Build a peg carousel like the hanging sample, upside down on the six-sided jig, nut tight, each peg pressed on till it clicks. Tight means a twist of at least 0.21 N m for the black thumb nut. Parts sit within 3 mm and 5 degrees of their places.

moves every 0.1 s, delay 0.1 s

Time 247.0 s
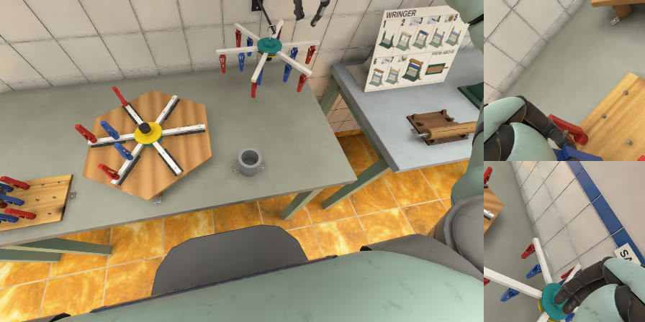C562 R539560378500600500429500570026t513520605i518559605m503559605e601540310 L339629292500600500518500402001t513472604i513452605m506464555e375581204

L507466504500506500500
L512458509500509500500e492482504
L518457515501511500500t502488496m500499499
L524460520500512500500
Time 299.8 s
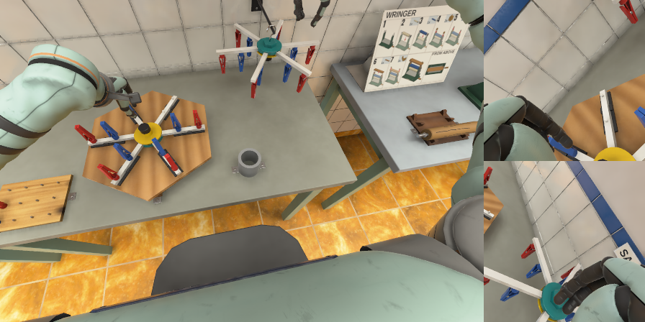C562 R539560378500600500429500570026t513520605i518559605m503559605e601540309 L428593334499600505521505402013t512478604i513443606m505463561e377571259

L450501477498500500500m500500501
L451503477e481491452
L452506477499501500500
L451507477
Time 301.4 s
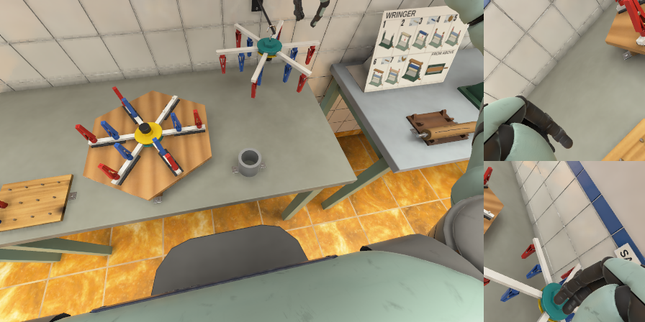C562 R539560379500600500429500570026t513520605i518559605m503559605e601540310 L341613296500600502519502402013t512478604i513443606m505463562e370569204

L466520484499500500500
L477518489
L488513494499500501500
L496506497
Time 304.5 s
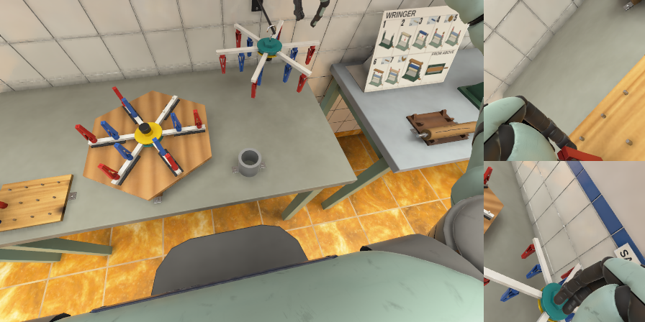C562 R539560378500600500429500570026t513520605i518559605m503559605e601540310 L327630290500600500518500402003t513473604i513452605m505463562e372579208

Lt501485495i502513495
Lm500500497
Lt502486496m500500497
hold
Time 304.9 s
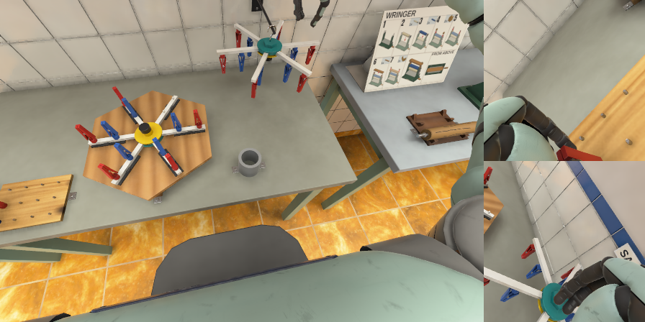C562 R539560378500600500429500570026t513520605i518559605m503559605e601540310 L327630290500600500518500402001t512472604i513453605m505463558e372579208

Lm500500497
hold
L501496499
L501488500500499500500m500500498
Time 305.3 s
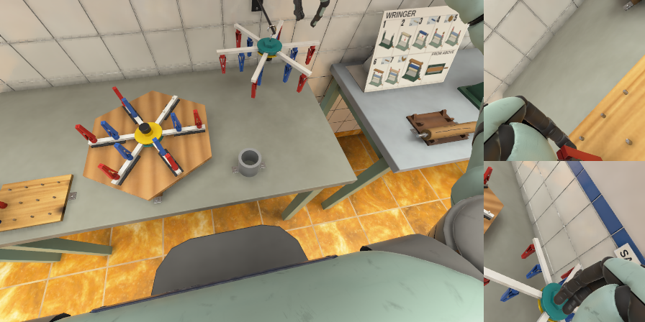C562 R539560378500600500429500570026t513520605i518559605m503559605e601540310 L327630290500600500518500402001t513472604i513452605m505463555e372578208

L503477501500497500500
L510466506500494500500
L518458512500492500500m500499498
L525459518501491500500
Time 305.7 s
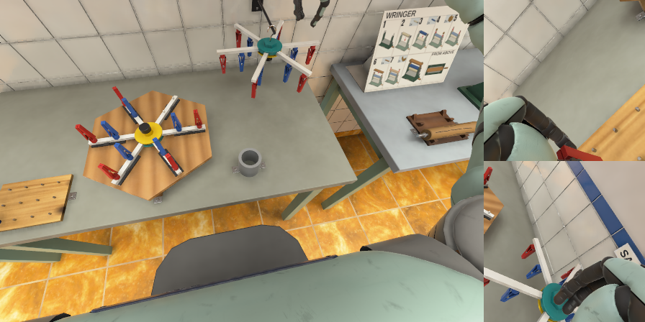C562 R539560378500600500429500570026t513520605i518559605m503559605e601540310 L331617293500600500526500404002t513472604i513452605m505462554e370569205

L531464523501491500500
L535468526500491500500
L537472528500491499500
L538475529501490499500e495486522
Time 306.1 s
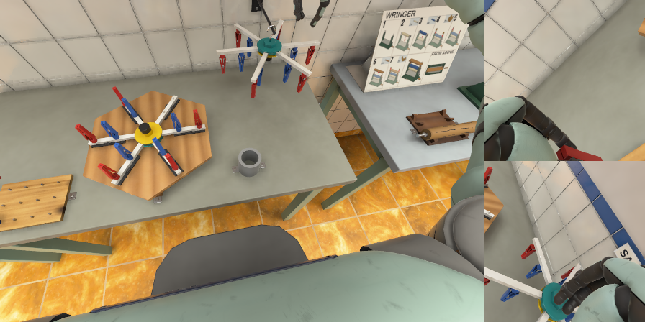C562 R539560379500600500429500570026t513520605i518559605m503559605e601540310 L346603305499600500540500408002t513472604i513452605m505462552e367558210

L539478529501490500500
L540480529501491500500
L540482529501491499500
L540484530501490499500
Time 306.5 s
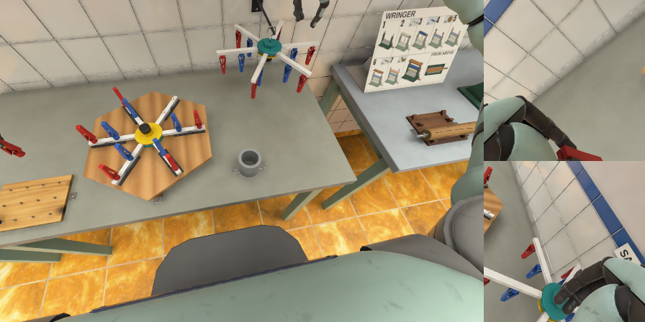C562 R539560379500600500429500570026t513520605i518559605m503559605e601540310 L363595318499600500553501415002t513472604i513452605m505462552e365555224

L541486531500490499500
L542487532501491500500
L542488531501491500500
L542489531501491500500
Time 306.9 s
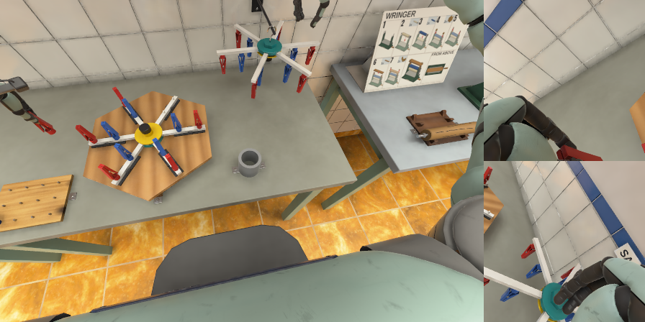C562 R539561378500600500429500570026t513520605i518559605m503559605e601540309 L381590332499600501565501424002t513472604i513452605m505462552e369560245

L542490531501491500500
L542492531501491500500
L542494531501491500500e531505551
L542496531501491500500
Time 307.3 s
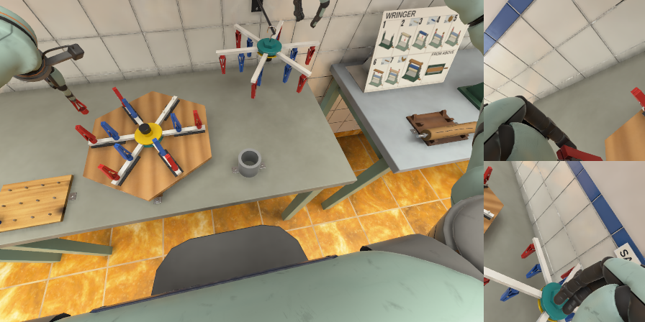C562 R539560378500600500429500570026t513520605i518559605m503559605e601540309 L400587347499600501575501434002t513472604i513452605m505462552e380562268

L541498531501490500500
L541500531501490500500
L542503531500491501500
L541506530501491501500
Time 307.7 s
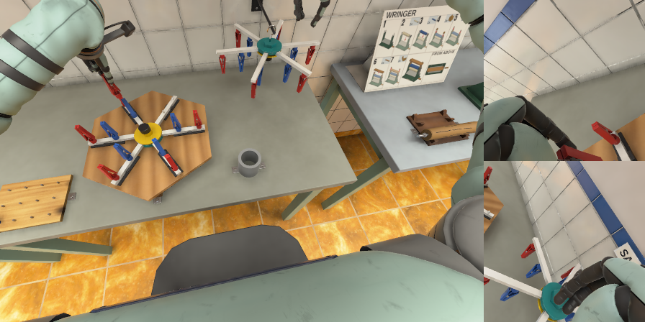C562 R539560378500600500429500570026t513520605i518559605m503559605e601540309 L418588361498600500584502446002t513472604i513452605m505462552e398560287

L540509529501491500500
L539515528501491500500
L536520527501491500500
L529526522501491500500
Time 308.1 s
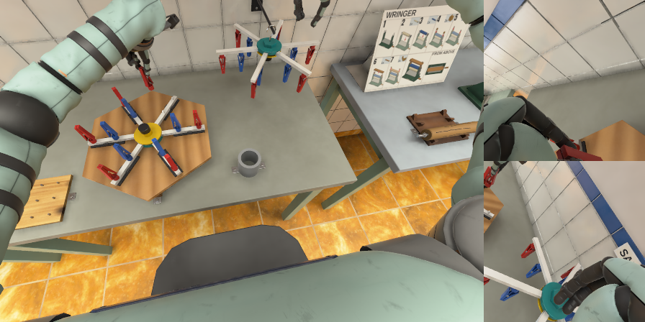C562 R539560378500600500429500570026t513520605i518559605m503559605e601540309 L436594375497600500591502459002t513472604i513452605m505462552e423559298

L520530515502492500500
L510526507502495499500
L502518501502497499500
L499509498
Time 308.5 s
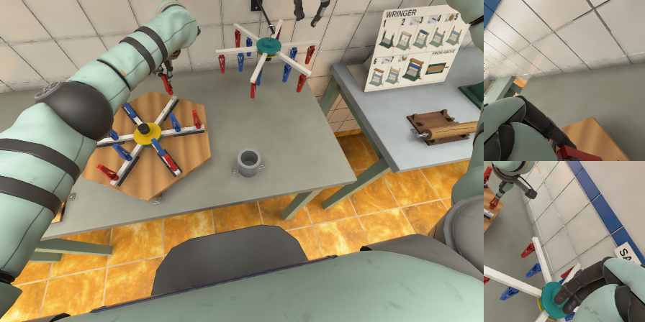C562 R539560378500600500429500570026t513520605i518559605m503559605e600540309 L442605379497600500594503467002t513472604i513452605m505462552e437558300

hold
L499499497500500500500
L499499497
hold
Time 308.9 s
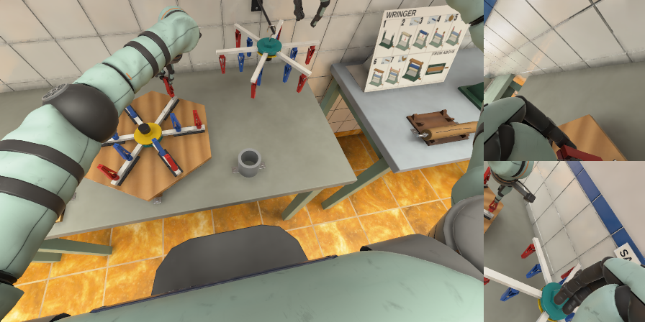C562 R539560378500600500429500570026t513520605i518559605m503559605e601540309 L442606380497600501595503468002t513472604i513452605m505462552e439559300

hold
hold
hold
L498498497
L497499495
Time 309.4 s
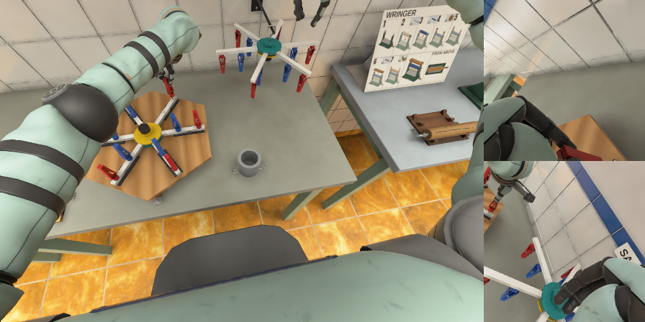C562 R539560378500600500429500570026t513520605i518559605m503559605e601540309 L442606380497600501595503468002t513472604i513452605m505462552e439559300

hold
hold
hold
L499500498500498500500
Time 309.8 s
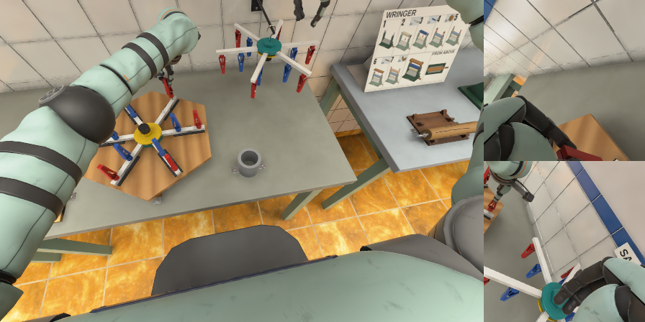C562 R539560378500600500429500570026t513520605i518559605m503559605e601540309 L441607379497600501595503468002t513472604i513452605m505462552e438560300

L499501498
L499501497500499500500
L499501497
L499503497
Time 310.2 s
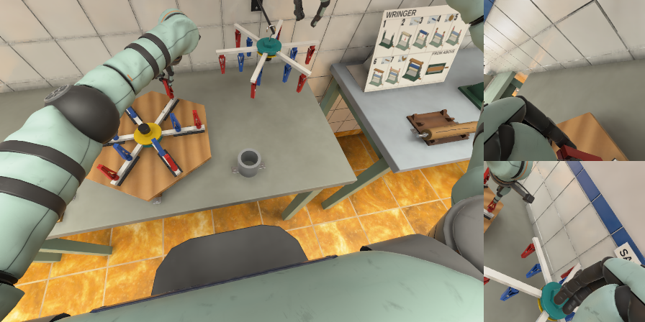C562 R539560378500600500429500570026t513520605i518559605m503559605e601540309 L441608379497600501595503470002t513472604i513452605m505462552e440560300

L499506497
L499508497
L499509497
hold
